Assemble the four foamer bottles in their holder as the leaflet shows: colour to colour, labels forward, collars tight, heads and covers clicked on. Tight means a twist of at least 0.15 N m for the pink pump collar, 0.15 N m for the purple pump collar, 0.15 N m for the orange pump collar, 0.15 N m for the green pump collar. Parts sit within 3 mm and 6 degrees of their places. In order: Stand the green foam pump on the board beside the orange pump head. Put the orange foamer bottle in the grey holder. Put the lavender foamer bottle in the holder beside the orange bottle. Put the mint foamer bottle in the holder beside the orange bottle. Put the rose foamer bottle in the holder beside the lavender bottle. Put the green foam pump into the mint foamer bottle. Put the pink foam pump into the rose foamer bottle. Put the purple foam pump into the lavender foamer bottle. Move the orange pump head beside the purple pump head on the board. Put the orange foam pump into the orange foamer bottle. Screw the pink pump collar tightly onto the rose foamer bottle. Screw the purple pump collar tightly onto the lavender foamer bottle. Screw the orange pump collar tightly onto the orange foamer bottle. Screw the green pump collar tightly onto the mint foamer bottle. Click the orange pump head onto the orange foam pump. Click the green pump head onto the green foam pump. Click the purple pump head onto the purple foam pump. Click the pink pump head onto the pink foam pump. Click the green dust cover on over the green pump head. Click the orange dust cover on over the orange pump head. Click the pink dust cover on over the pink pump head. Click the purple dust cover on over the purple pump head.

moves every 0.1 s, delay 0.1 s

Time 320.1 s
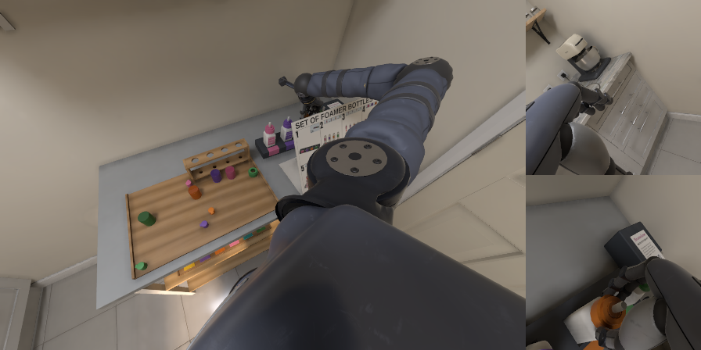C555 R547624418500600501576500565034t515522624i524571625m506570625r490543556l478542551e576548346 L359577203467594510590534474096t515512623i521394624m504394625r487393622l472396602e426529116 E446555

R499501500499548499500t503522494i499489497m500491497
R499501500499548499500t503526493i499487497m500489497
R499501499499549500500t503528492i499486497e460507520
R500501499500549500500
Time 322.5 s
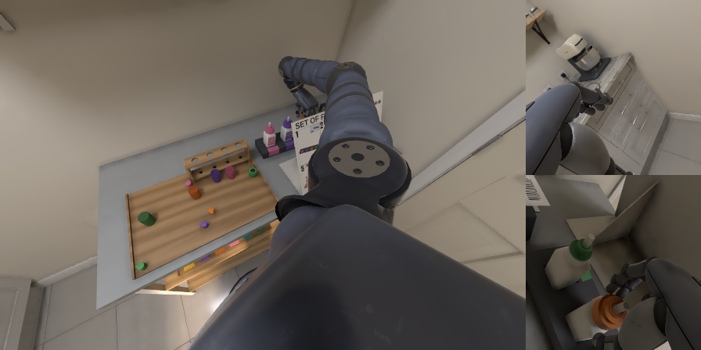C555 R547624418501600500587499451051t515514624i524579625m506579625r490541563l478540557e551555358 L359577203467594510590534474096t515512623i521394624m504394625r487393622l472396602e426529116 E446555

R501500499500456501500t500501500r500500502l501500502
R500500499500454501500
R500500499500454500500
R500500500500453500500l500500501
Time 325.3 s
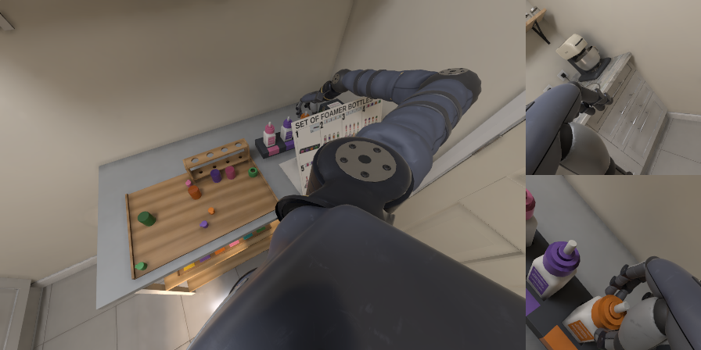C555 R547624418500600500432500573039t515519624i524572625m506575626r490541566l478539559e590548333 L359577203467594510590534474096t515512623i521394624m504394625r487393622l472396602e426529116 E446555

Rt502528492i498488497m499487495
Rt502527492i498486496m499486495r500500497
R500500500500507499500t502521494i498487497m500488496r500500497l500500498
R500500500500518499500t502521495m500489497l500500498
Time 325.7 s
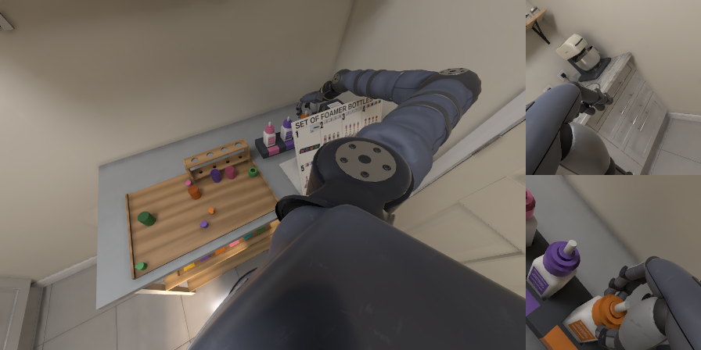C555 R547624418501600500433501574034t515523624i524571625m506572625r490541563l479540556e590547333 L359577203467594510590534474096t515512623i521394624m504394625r487393622l472396602e426529116 E446555

R500500499501523500500t502520495i499489497r500500497l500501498
R500500499501524500500t502520495m500490497r500500497l501501498
R500501500500525500500t502519496i499490498l500501498
R499501500500526501500t502518496i498491498m500491498r500501497l500501498e500499500
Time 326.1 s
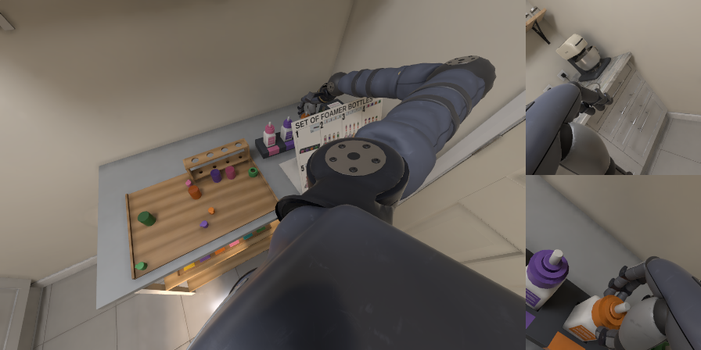C555 R547624418501600500461500592034t515522624i524570625m506572625r490540559l479540554e589540333 L359577203467594510590534474096t515512623i521394624m504394625r487393622l472396602e426529116 E446555

R499501500500526500500m500492498l500501498e503511498
R500500501500526500500t502521495i498490498m500490497e501516501
R500501501500533500500t502523494i499489498m500489497r499501499
R500501500500542500500l500500499
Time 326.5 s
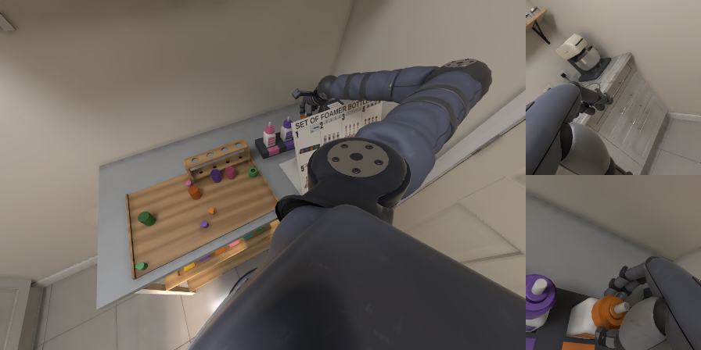C555 R547625418500600500501500600034t515522624i524570625m506572625r490541557l479542551e589545334 L359577203467594510590534474096t515512623i521394624m504394625r487393622l472396602e426529116 E446555

R500500500500547499500t502522494r499501499
R500501501500550499500t503522494i498489497r500501499
R500501501500551500500t503521495m499490497
R500501500500551500500t503520495i498490498
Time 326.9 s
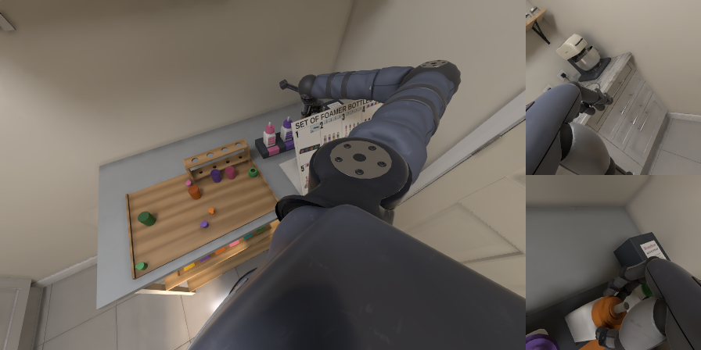C555 R547625418500600500559500581034t514522624i524570625m507572625r490542556l478542551e582547341 L359577203467594510590534474096t515512623i521394624m504394625r487393622l472396602e426529116 E446555

R500501500500551499500
R499501500499551499500
R499501500499551500500t503519495m500491497
R500501499500551500500e458505520
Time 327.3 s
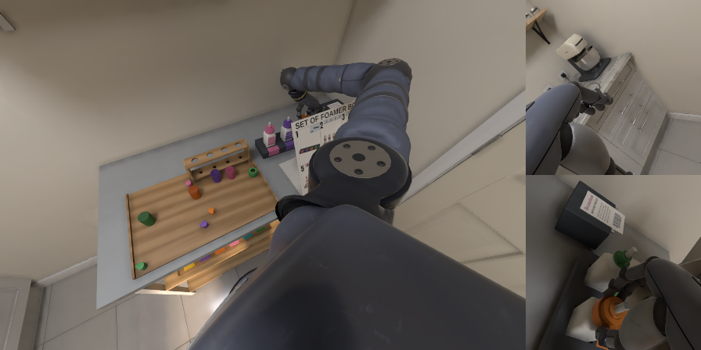C555 R547625419501600501600499507034t515522624i524570626m506572625r490543556l478542551e562552354 L359577203467594510590534474096t515512623i521394624m504394625r487393622l472396602e426529116 E446555

R500501499500548500500
R499500501500545501500
R499501500500537501500t502521495i498489497m500490497
R499500499500520500500
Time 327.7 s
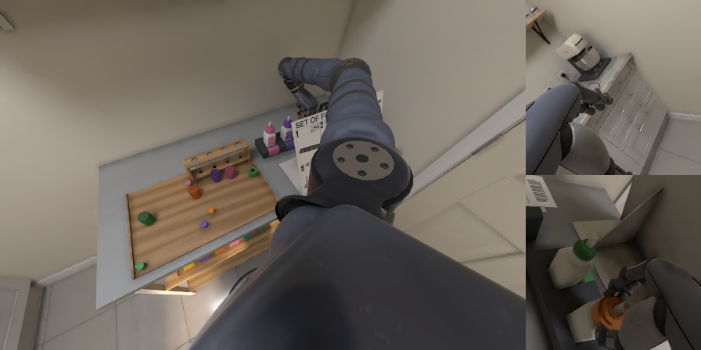C555 R547624418501600500580500441034t515522624i524570626m506571625r490543556l478542551e545555360 L359577203467594510590534474096t515512623i521394624m504394625r487393622l472396602e426529116 E446555

R499500499500506500500
R500500500t502515497i499492498m500493498
hold
hold
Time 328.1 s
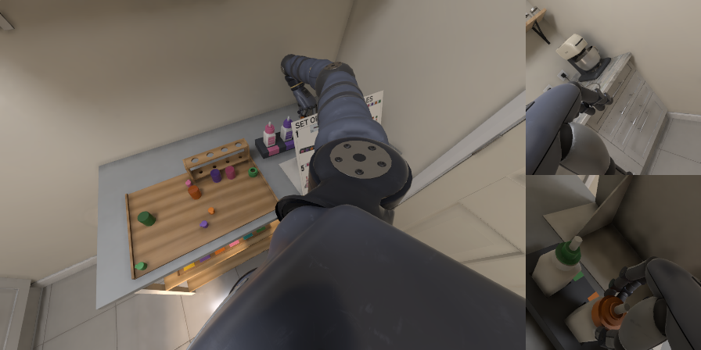C555 R547624418501600500573500432034t515522624i524570625m506571625r490543556l478542551e543556360 L359577203467594510590534474096t515512623i521394624m504394625r487393622l472396602e426529116 E446555

Rt501511498i499495499m500496499
Rt500503500i500499500m500499500
Rt500499500i500501500m500501500
Rt500498500i500502500m500502500
Rt500497500i500503500m500503500
Rt500495500i500506500m500505500r500500501l500500501
Rt500495500i500507500m500506500r500500503l500499503
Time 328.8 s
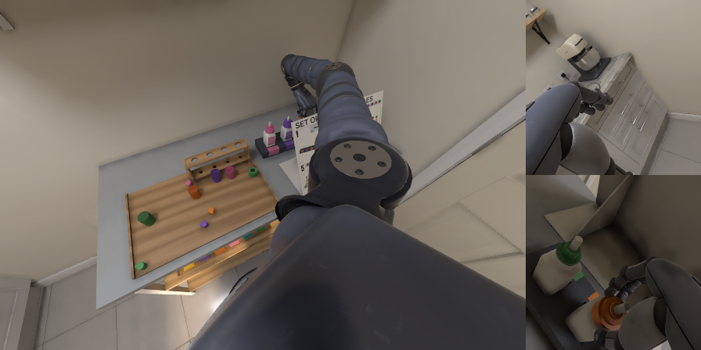C555 R547624418501600500574500432041t515518625i524574626m506575625r490543556l478542551e543556360 L359577203467594510590534474096t515512623i521394624m504394625r487393622l472396602e426529116 E446555

Ri500505500m500504500r500499504l501497504
Ri500502500r500498507l500499504
Rr500499504l500499502
R500500500500495500500r500501503l500500502
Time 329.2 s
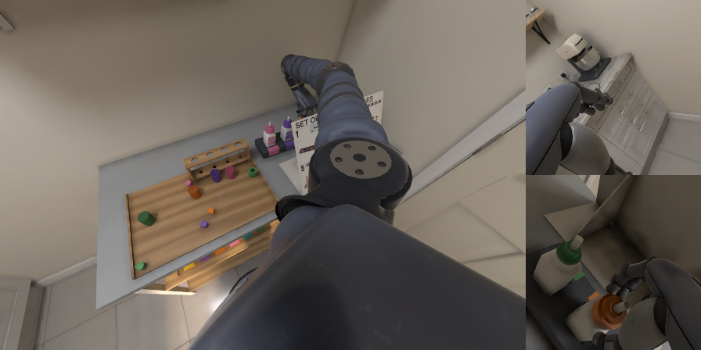C555 R547624418501600500574500432050t515514625i524579626m506580625r490541562l478540555e543556360 L359577203467594510590534474096t515512623i521394624m504394625r487393622l472396602e426529116 E446555

R500500500500479500500r500500502
R501500500500464500500r500499503l501500502
R501499499500456500500
R500499500500453500500l500500502
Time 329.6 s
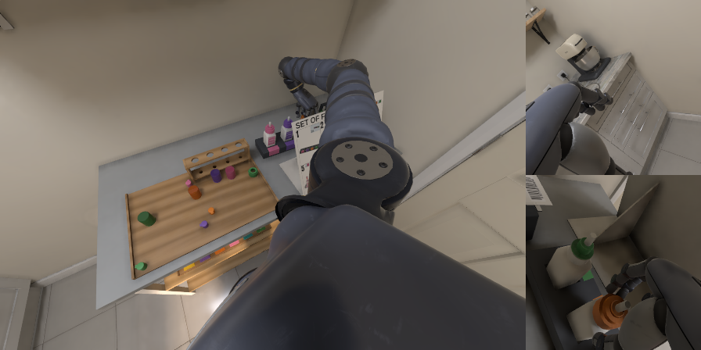C555 R547625418501600500594499465050t515514625i524579626m506580625r490540565l479539557e556552357 L359577203467594510590534474096t515512623i521394624m504394625r487393622l472396602e426529116 E446555

R500500500499451500500l500500502
R499500500499450500500
R499500499500450501500
R500500499500451501500
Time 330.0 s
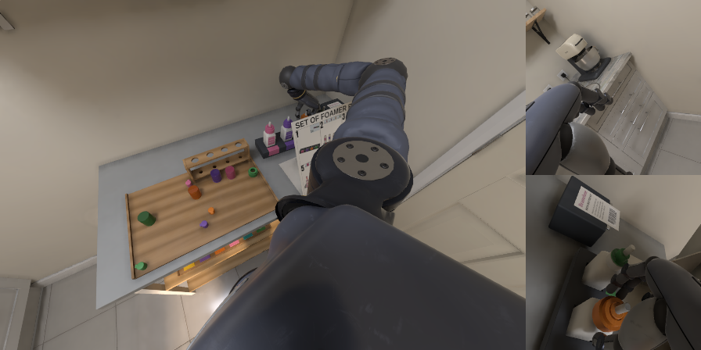C555 R547624419501600500592499539050t515514625i524579626m506580625r490540566l478539559e573549348 L359577203467594510590534474096t515512623i521394624m504394625r487393622l472396602e427529116 E446555

R501500499500451500500
R500500500500450500500e532496472 Le500500499
R500500500500450501500
R499501500499451501500
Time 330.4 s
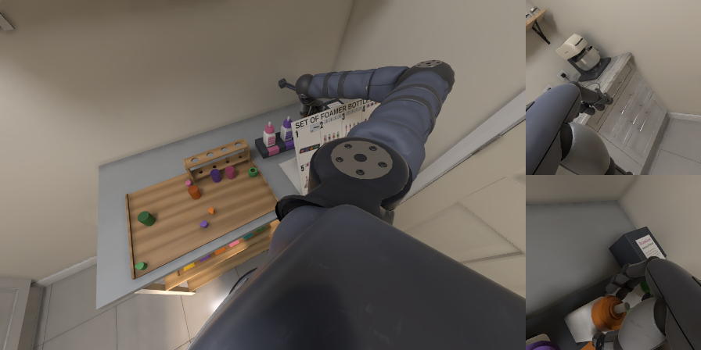C555 R546625418501600500540500592050t515514625i524579626m506580625r490540566l478539559e587547336 L359577203467594510590534474096t515512623i521394624m504394625r487393622l472396602e426529116 E446555

R501501500500458500500
R501499501500467501500e505488493
R501499501500473501500e500483498
R501500501500477501500e497486502
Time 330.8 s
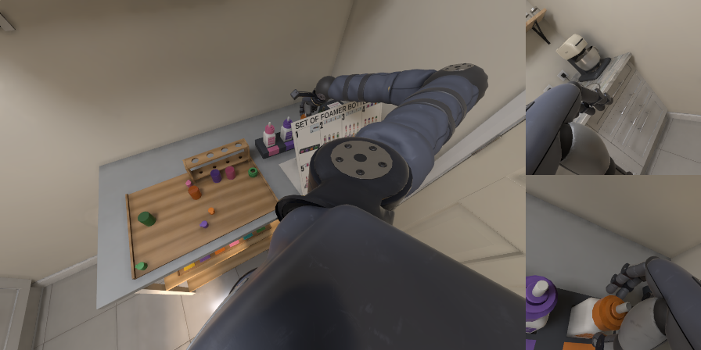C555 R546625418501600500481500598050t515514625i524579626m506580625r490540566l478539559e590543333 L359577203467594510590534474096t515512623i521394624m504394625r487393622l472396602e426529116 E446555

R500500501500486501500
hold
hold
hold
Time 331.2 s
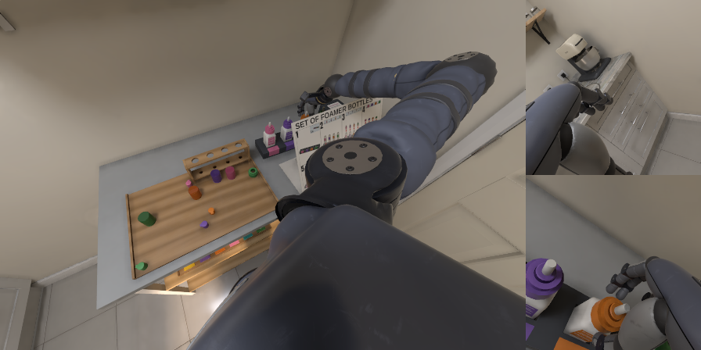C555 R546625418500600500465500594050t515514625i524579626m506580625r490540566l478539559e589541333 L359577203467594510590534474096t515512623i521394624m504394625r487393622l472396602e426529116 E446555

Rt500505500i500495500m501495500
Rt500504500
Rt500510499m500495499r500500499l501500499
Rt500503500i500496500m500496500r500500501l501500500
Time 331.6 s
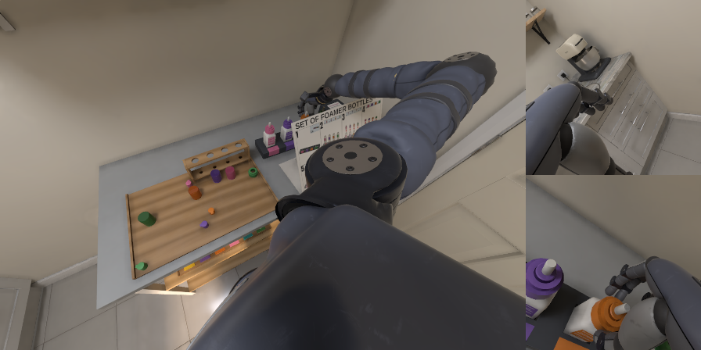C555 R547625418500600500465500594041t515519624i524575626m507575625r490540566l479539559e589541333 L359577203467594510590534474096t515512623i521394624m504394625r487393622l472396602e426529116 E446555

Rt500504500i500494500m500495500
Rt500498500m500501500r500500501l500500501
Rt501510498i499496499m500497499r500500499
Rt502523494i499492498m499492497r500500497l500500498
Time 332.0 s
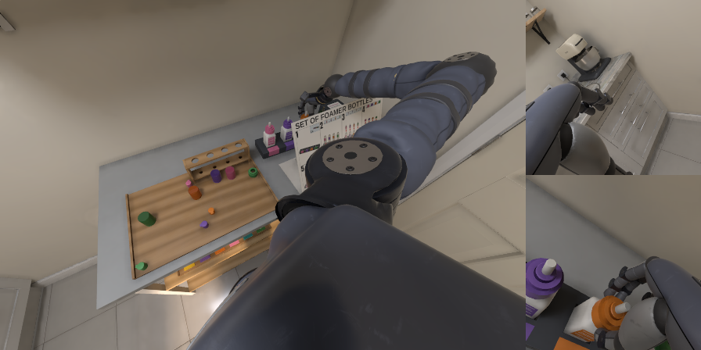C555 R547625418500600500465500594037t515520624i524571626m506573625r490540566l479539559e589541333 L359577203467594510590534474096t515512623i521394624m504394625r487393622l472396602e426529116 E446555

Rt503529492i498489497m499487496
Rt502521495i499490498m500490497r500500497l501500497
R500500500500502500500t502522494i499488497m500488496r500500497l501501497
R500500500500511500500r500500497
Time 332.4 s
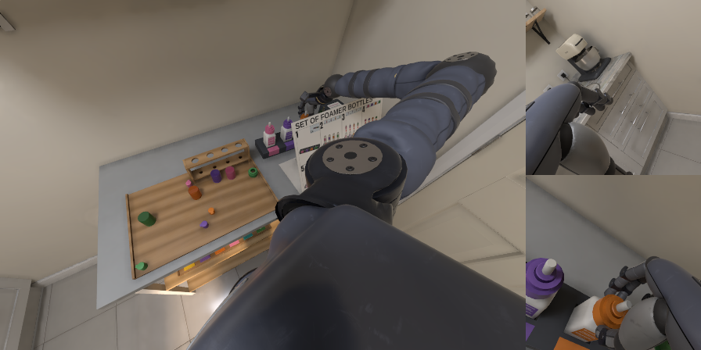C555 R547625418500600500465500594034t515523624i524571625m506573625r490540563l479539557e589541333 L359577203467594510590534474096t515512623i521394624m504394625r487393622l472396602e426529116 E446555

R500500500500521500500r500500497l500500498
R500500500500526500500r500500497l500500498
R500500500500532500500e496509506
R500500501501537500500t502525493i498488497m500487496r500501497l500501498
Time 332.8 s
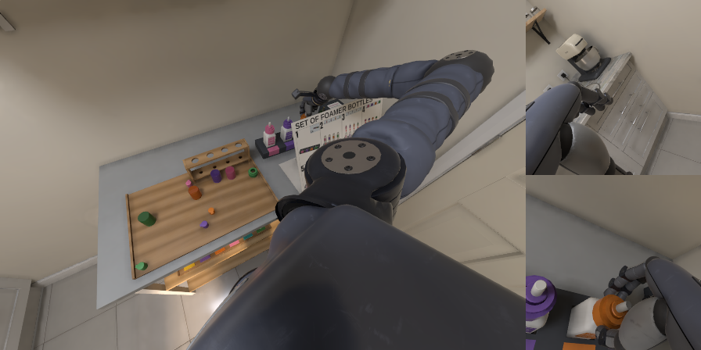C555 R547625418500600500504500600034t515523624i524571625m506572625r490540559l479540553e588542335 L359577203467594510590534474096t515512623i521394624m504394625r487393622l472396602e426529116 E446555

R500500501501540499500t502527492i498487497m500486496l500501498
R500500500500540499500
R499500500500533500500t503526492m499487496r499501499l500501499
R499500500500524500500
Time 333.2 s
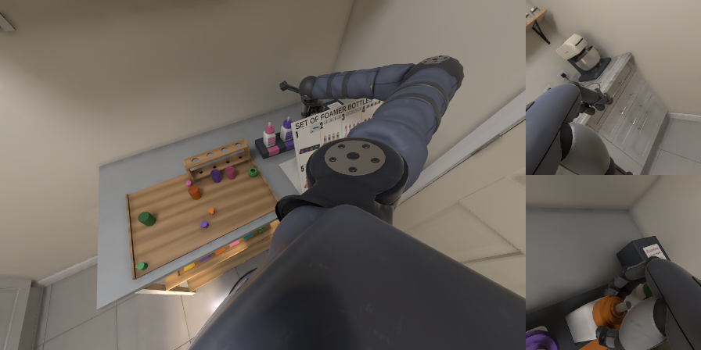C555 R547625418501600501556499583033t514523624i524570625m507572625r490541557l478541552e582546341 L359577203467594510590534474096t515512623i521394624m504394625r487393622l472396602e426529116 E446555

R500500500500520500500t503524493i498488497m499488496r500501499
R500500500500519500500
R500500500500518500500
R500500500500518500500t503523494i499489498r499502499
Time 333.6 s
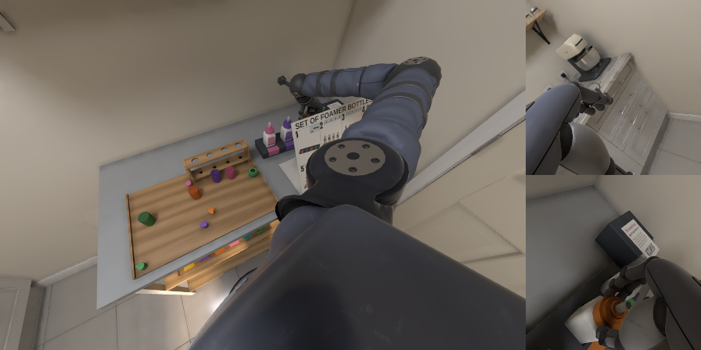C555 R547625419501600501578499563034t515523624i523571625m506572625r490542556l478542551e577548345 L359577203467594510590534474096t515512623i521394624m504394625r487393622l472396602e426529116 E446555

R500500500500519500500
R500500500499519500500t503522494i499489497m500489497
R500500500499518500500
R500500500500518500500t503521495i499490498
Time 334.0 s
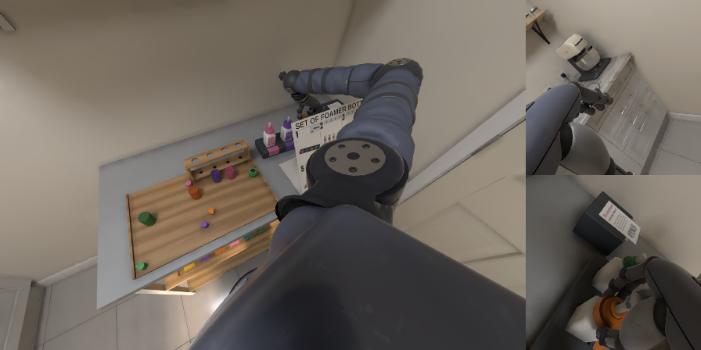C555 R547625419500600500592500538034t513523624i524570625m507572625r490543556l478542551e571550349 L359577203467594510590534474096t515512623i521394624m504394625r487393622l472396602e426529116 E446555

R500500499500519500500t505521495i498491498
R500500499500518500500
R500500500500514500500t508521495i498492498m499489497
R500500499500510500500t509520495
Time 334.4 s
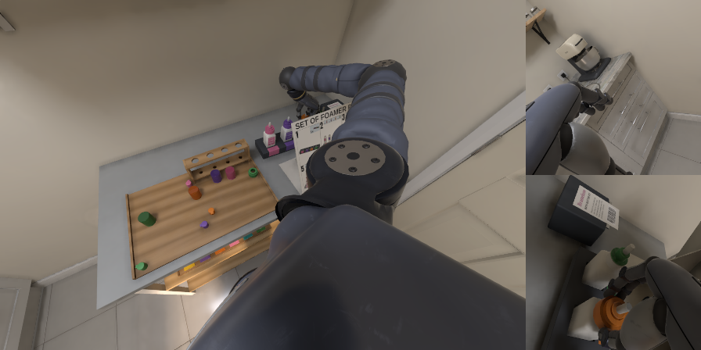C555 R547625419501600501599499515034t510522624i524569625m507573625r489543556l478542551e566552352 L359577203467594510590534474096t515512623i521394624m504394625r487393622l472396602e426529116 E446555

R500499499500507500500m499489497
R500499500500498500500t511520495
hold
hold
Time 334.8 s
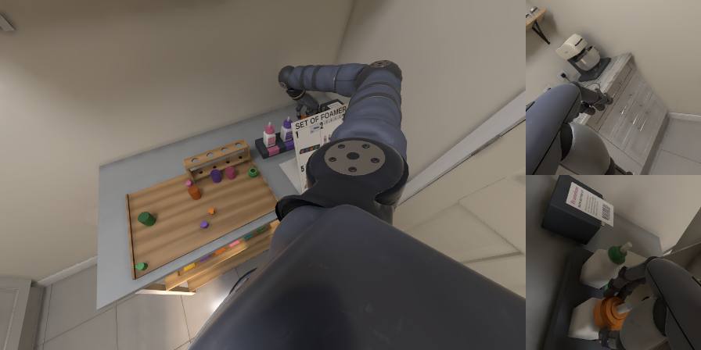C555 R547625419501600501599499514034t511522624i525570625m506572625r489543556l478542551e566552352 L359577203467594510590534474096t515512623i521394624m504394625r487393622l472396602e426529116 E446555

hold
hold
R500500500500508500500t511520495
R500500500500515500500
R500500500500511500500
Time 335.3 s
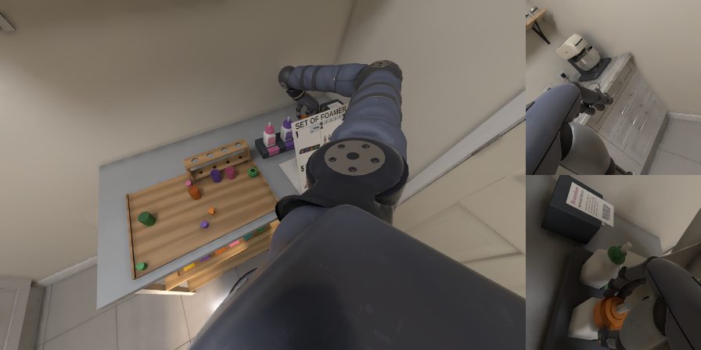C555 R547625419501600501600499507034t512522624i525569625m506573625r489543556l478542551e563553354 L359577203467594510590534474096t515512623i521394624m504394625r487393622l472396602e426529116 E446555

R500500499500505500500t512521495
hold
hold
Rt507510498i498496499m500494498
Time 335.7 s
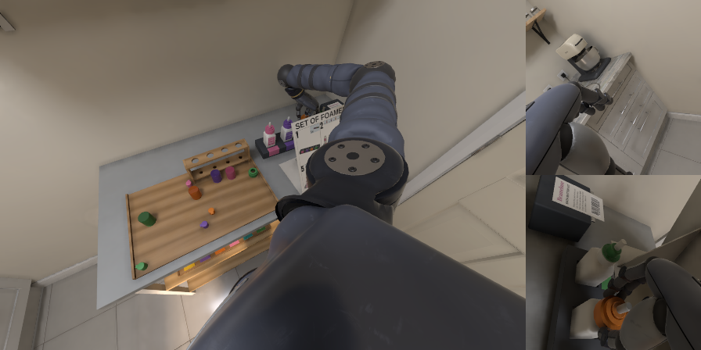C555 R547625419501600501600499501034t512523624i525569625m506573625r489543556l478542551e563553354 L359577203467594510590534474096t515512623i521394624m504394625r487393622l472396602e426529116 E446555

Rt499500500i499500500m500499500
Rt500498500i500501500m500501500
Rt500497500i500503500m500503500
Rt501497500i500504500m500504500
Rt502494500i500508500m500507500r500499502l500499501
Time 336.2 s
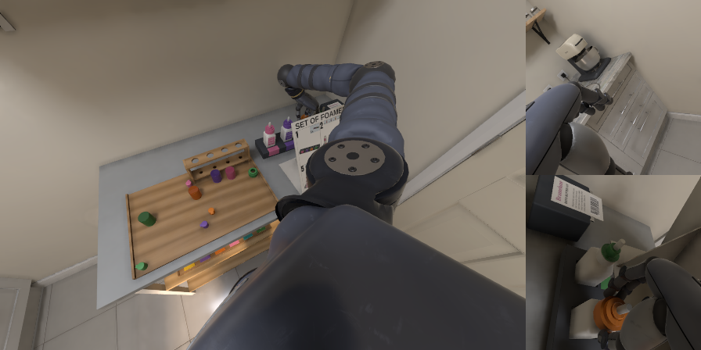C555 R547625419501600501600499500039t511519624i525572625m506575625r489543556l478542551e563553354 L359577203467594510590534474096t515512623i521394624m504394625r487393622l472396602e426529116 E446555

Rt503495500i499507500m500504500r501496503l500500503
Rr500499505l500499503
Rt502499500i499501500r500499503l501498506
R500499500r500500506
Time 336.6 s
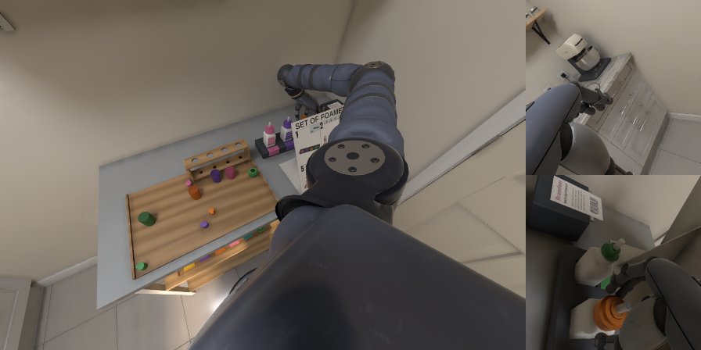C555 R547625418501600501600499499050t514514624i524579625m506580626r490541560l478541554e563553354 L359577203467594510590534474096t515512623i521394624m504394625r487393622l472396602e426529116 E446555

R500499500500495500500m500499500r500499505l500500503
R500499500500485500500t501500500r500500504l500500502
R501500499500479501500r500500502
R501500498499478501500
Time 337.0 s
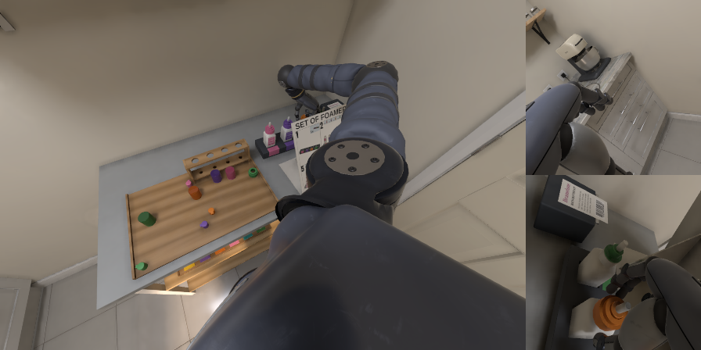C555 R547625419501600501600499510050t514514624i524579625m506579626r490540565l478540558e565552353 L359577203467594510590534474096t515512623i521394624m504394625r487393622l472396602e426529116 E446555

R500499498499482500500
hold
hold
hold
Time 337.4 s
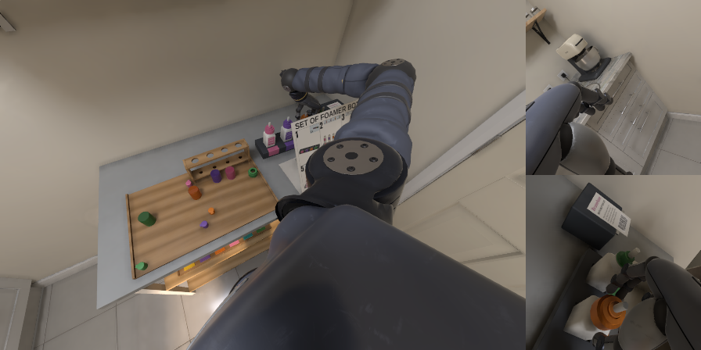C555 R547625418500600500594500534050t515514624i524579625m506579626r490540566l478539559e570550350 L359577203467594510590534474096t515512623i521394624m504394625r487393622l472396602e426529116 E446555

hold
Rt500508500i500492500m500491500
Rt500503500i500498500m500498499
Rt501514498i499494499m500494498r500500499l501500499
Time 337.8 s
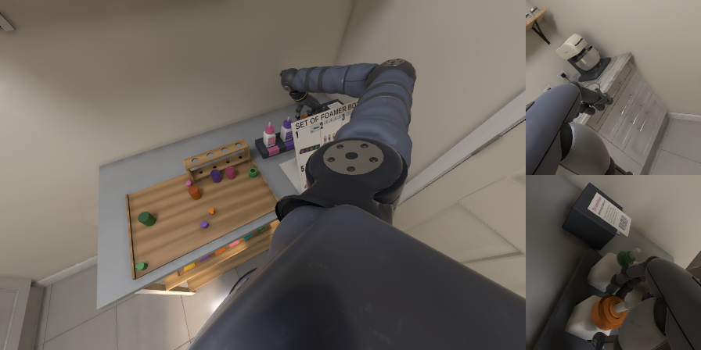C555 R547625418500600500594500533042t515517624i524575625m506575626r490540566l478539559e570550350 L359577203467594510590534474096t515512623i521394624m504394625r487393622l472396602e426529116 E446555

R500500500t500504500i500495500m500495500r500500501l501500500
Ri500496500m500496500
Rt500505500m500498500r500501500
Rt502520495i499494498m500494497r500500497l500500498
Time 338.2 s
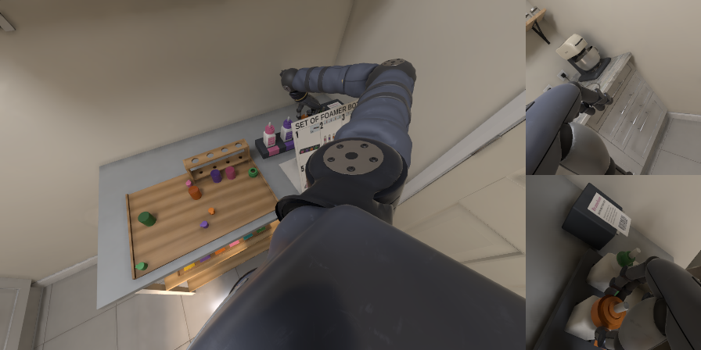C555 R547625418500600500594500533037t515520624i524572625m506572625r490540566l479539559e570550350 L359577203467594510590534474096t515512623i521394624m504394625r487393622l472396602e426529116 E446555

Rt503532490i499488497m499488496
R500500500500504500500i498486496m499487495r500500497l501500497
R500500500500511500500t503530490i498483496m499484495r500500497
R500500500500516500500r500500497l501501498
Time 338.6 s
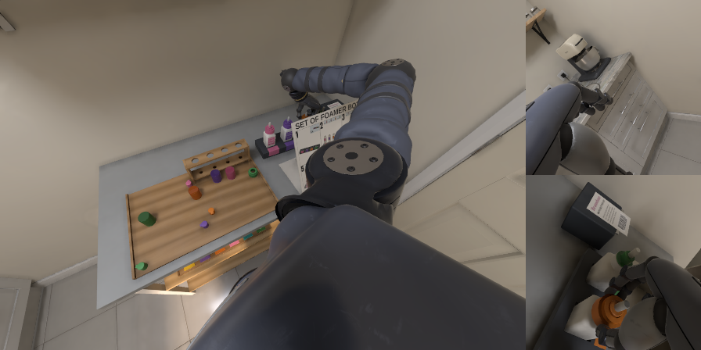C555 R547625418500600500596500529034t514524624i524572625m506573625r490540563l479539556e569551351 L359577203467594510590534474096t515512623i521394624m504394625r487393622l472396602e426529116 E446555

R500500500500518500500r500500497l500500498
R500500499500515500500t508530490i498486497r500500497l500500498
Rt510527491i498488497m500485495l500500498
R500499499500499500500t512525493i498489498m500486496r500501497l500501498
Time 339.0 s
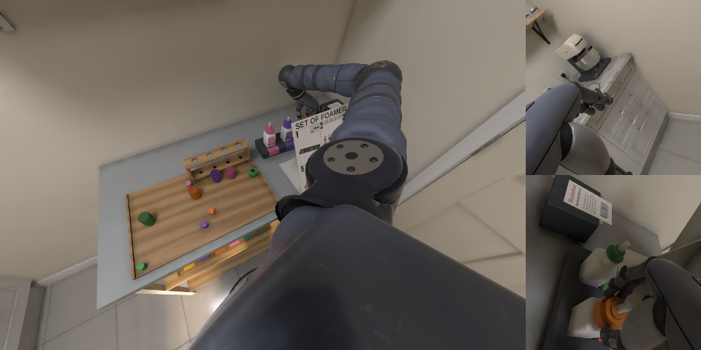C555 R547625418500600500600500508033t509524624i525570625m506573625r490540559l479540554e565552353 L359577203467594510590534474096t515512623i521394624m504394625r487393622l472396602e426529116 E446555

Rl500501498
Rt512525492i497489497
R500500500
Ri496488497r499501499l500501499
Rt510522494i497490497m499488496
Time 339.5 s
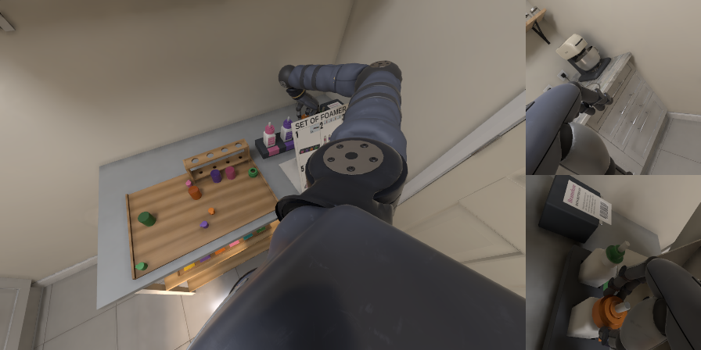C555 R547625418500600500599500510033t511524624i525571625m507573625r490541556l478541551e565552353 L359577203467594510590534474096t515512623i521394624m504394625r487393622l472396602e426529116 E446555

Rt505509498i499496499m500495498r500501500
Rt500499500i501500500m500501500r501499501l500499501
Rt500498500i500502500m500502500
Rt500497500i500503500m500503500
Rt501497500i500504500m500504500
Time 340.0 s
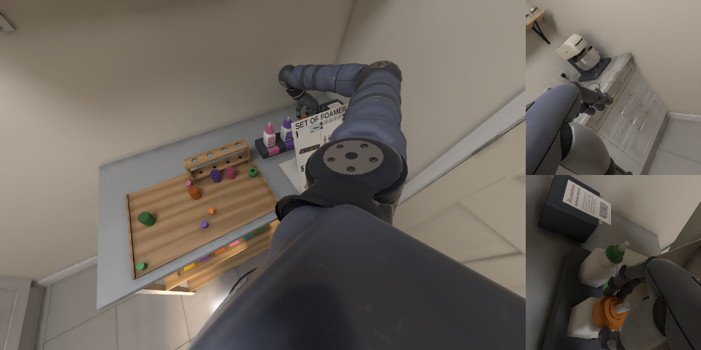C555 R547625418500600500600500510038t510521624i525572625m506575625r491541557l478541552e565552353 L359577203467594510590534474096t515512623i521394624m504394625r487393622l472396602e426529116 E446555

Rt502489500i499510500m500510500r500499502l501499502
Rt503483500i499517500m500516500r499501505l501499504
Rt503486500i499514500m500511500r499500505l500499503
Rr500499504
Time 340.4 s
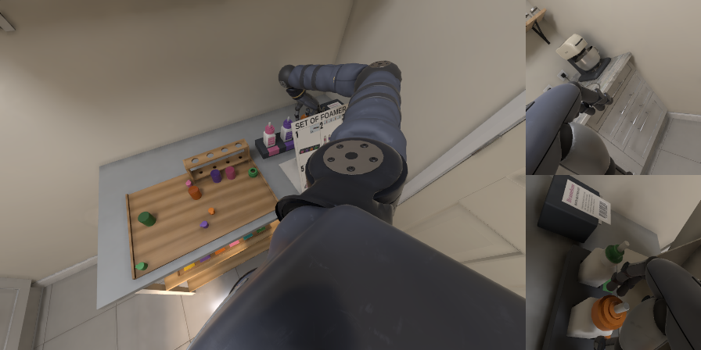C555 R547625418500600500600500509068t513506624i525589625m507590625r490541561l479540555e565552353 L359577203467594510590534474096t515512623i521394624m504394625r487393622l472396602e426529116 E446555

Rr500499503l500500502
Ri499500500
Rt501499500r500500502
Rl500500502
Rr500501501
Rr500501501
R500498500l501500501
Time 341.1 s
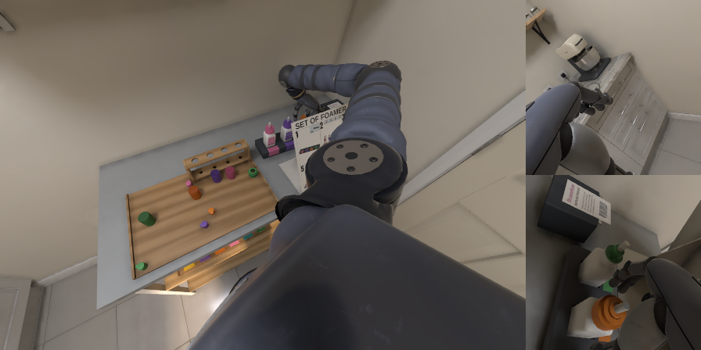C555 R547625418500600500600500509072t515503624i523590625m507590625r490540566l478539559e565552353 L359577203467594510590534474096t515512623i521394624m504394625r487393622l472396602e426529116 E446555

R500483500
R499465499
R495457497500496500500
R489458494500491500500
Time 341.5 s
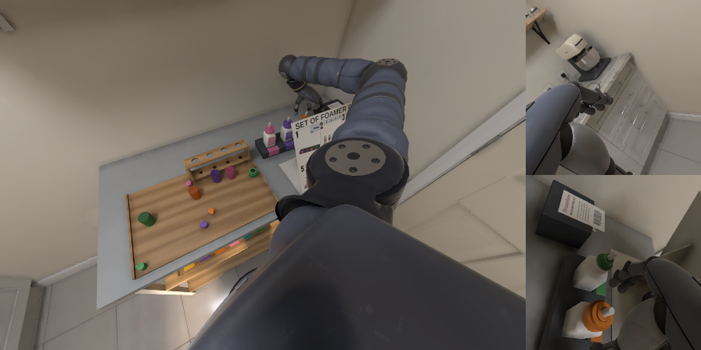C555 R545612418500600500599500512072t515503624i523590625m507590625r490540566l479539559e568550351 L359577203467594510590534474096t515512623i521394624m504394625r487393622l472396602e426529116 E446555

R481467491500486500500
R474477488500483500500
R469486486500482500500
R467493484500481500500
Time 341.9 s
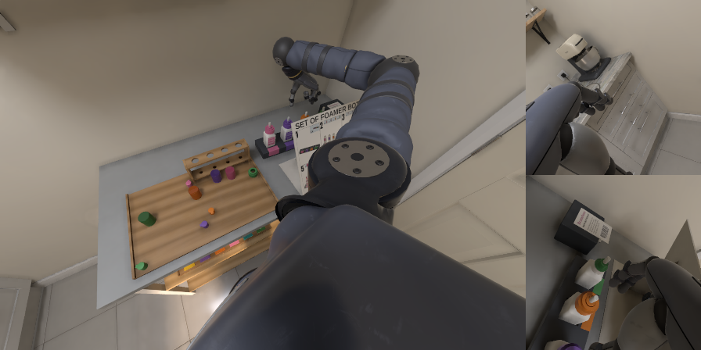C555 R535601413500600500594500535072t515503624i523590625m507590625r490540566l479539559e571548350 L359577203467594510590534474096t515512623i521394624m504394625r487393622l472396602e426529116 E446555

R466498483500481500500
R467500481499482500500
R468500479499482500500
R470500477500481500500
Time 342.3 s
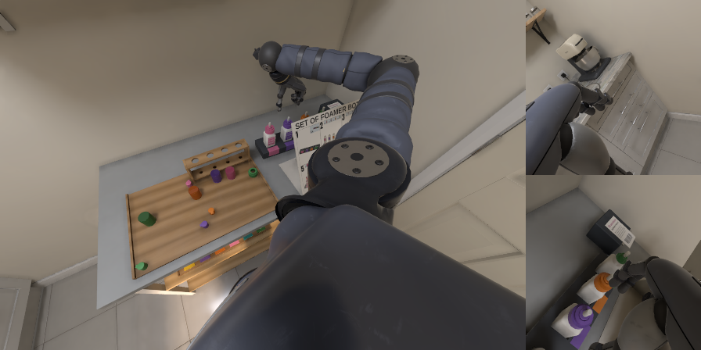C555 R522600406500600500582500557072t515503624i523590625m507590625r490540566l479539559e571549350 L359577203467594510590534474096t515512623i521394624m504394625r487393622l472396602e426529116 E446555

R472500474500481500500
R474500472500482501500
R477500471499482501500
R479500470499481500500
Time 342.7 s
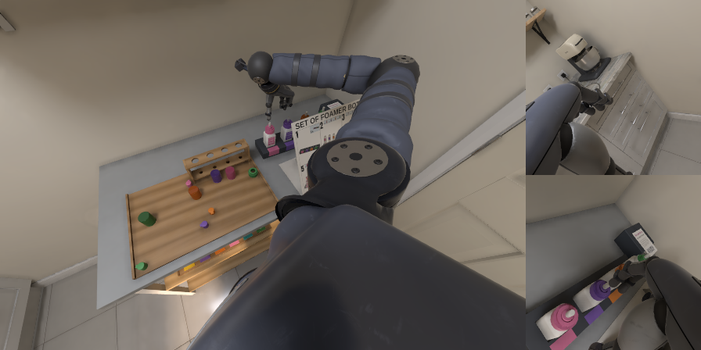C555 R509600392500600500560500580072t515503624i523590625m507590625r490540566l479539559e571548349 L359577203467594510590534474096t515512623i521394624m504394625r487393622l472396602e426529116 E446555

R479500468500481500500
R480500467500482500500
R481500467499482500500
R481500467499481500500
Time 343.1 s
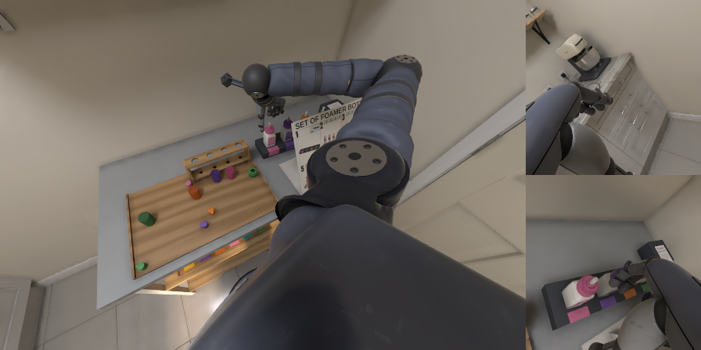C555 R500600378500600500535499594072t515503624i523590625m507590625r490540566l479539559e571548349 L359577203467594510590534474096t515512623i521394624m504394625r487393622l472396602e426529116 E446555

R481500467500481501500
R481501467500482501500
R481505468499482500500
R481509469499482500500
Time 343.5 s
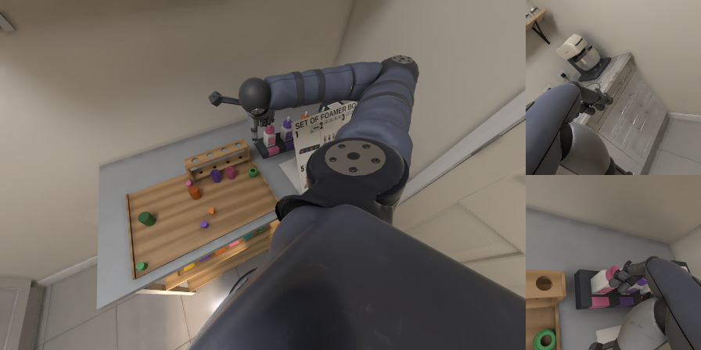C555 R491601364500600500507500600072t515503624i523590625m507590625r490540566l479539559e569549350 L359577203467594510590534474096t515512623i521394624m504394625r487393622l472396602e426529116 E446555

R484517473500482500500
R487525478500481500500
R492533486499483500500
R496539494499485500500
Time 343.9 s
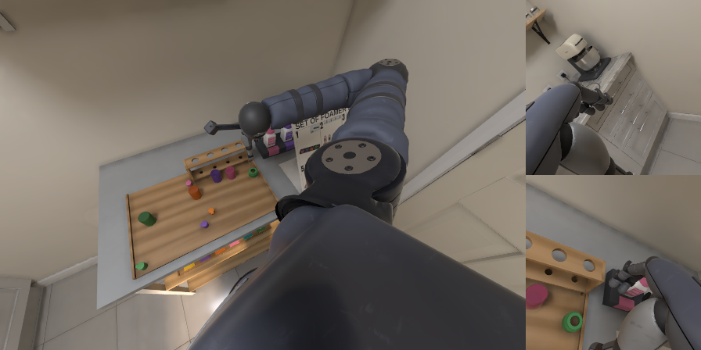C555 R485612354501600500479500598072t515503624i523590625m507590625r490540566l479539559e568552352 L359577203467594510590534474096t515512623i521394624m504394625r487393622l472396602e426529116 E446555

R500546502500491501500
R502551508500497501500
R504550514e492506505
R505545520e493505503
